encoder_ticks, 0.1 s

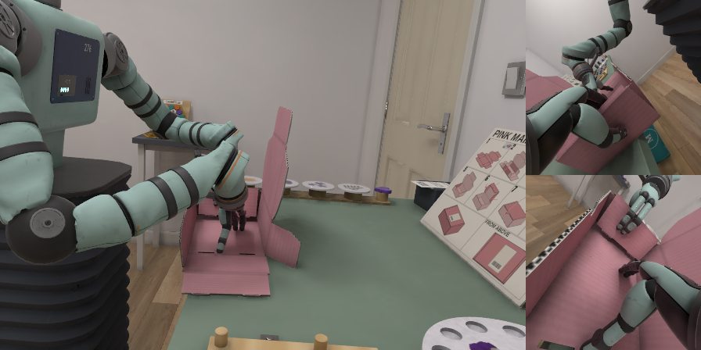R joints 31 21 -30 101 80 -92 -7, 426 -42 804, 1 1 -100, 20 98 1, 81, tips 13 -23 96, 18 103 96, 3 105 95. L joints 26 50 -35 112 106 -62 -33, 383 110 840, 3 -30 -95, -9 95 -30, 21, tips 12 -26 103, 18 -60 105, 4 -60 105. Torso joints 250. Base. Camera 480 -812 1117, 1 98 -21, 100 1 8
2396,2290,1709,3195,2961,1000,1964,81,13,-23,96,18,103,96,3,105,95,2339,2616,1649,3324,3259,1346,1668,21,12,-26,103,18,-60,105,4,-60,105,250,0,0,2048

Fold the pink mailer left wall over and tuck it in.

2395,2288,1706,3184,2956,1002,1959,81,12,-23,96,18,102,96,3,103,97,2332,2614,1659,3314,3283,1347,1641,6,15,-52,92,17,-38,98,4,-47,101,250,0,0,2048
